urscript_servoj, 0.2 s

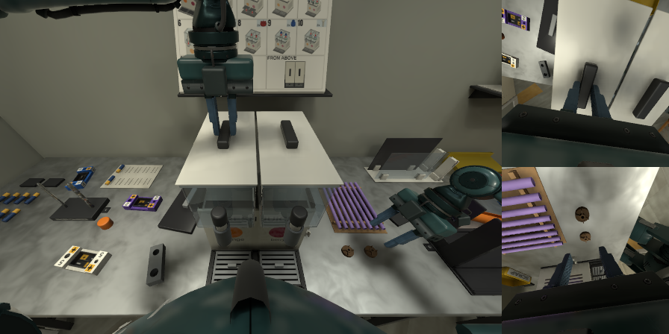R joints 100 91 -115 112 112 -70 98, 333 -354 105, -4 46 -89, -100 -9 0, 50. L joints 129 21 -102 91 -54 92 -113, 416 51 371, 1 0 -100, 0 -100 0, 21. Torso joints 385. Base. Head 0 41. Camera 113 0 533, 75 0 -66, 0 -100 0
servoj([1.7426, 1.5843, -2.0150, 1.9499, 1.9601, -1.2143, 1.7104]) # right
rq_move(139) # right
servoj([2.2470, 0.3634, -1.7833, 1.5907, -0.9478, 1.6097, -1.9694]) # left
rq_move(205) # left
set_torso([0.385])
set_base([0.000, 0.000, 0.0000])
set_head([-0.0016, 0.7210])

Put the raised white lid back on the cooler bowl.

servoj([1.6743, 1.5795, -2.0549, 1.8772, 1.9894, -1.1441, 1.5869]) # right
servoj([2.2395, 0.3689, -1.7900, 1.6057, -0.9552, 1.5969, -1.9659]) # left
rq_move(255) # left
set_head([0.0001, 0.7200])
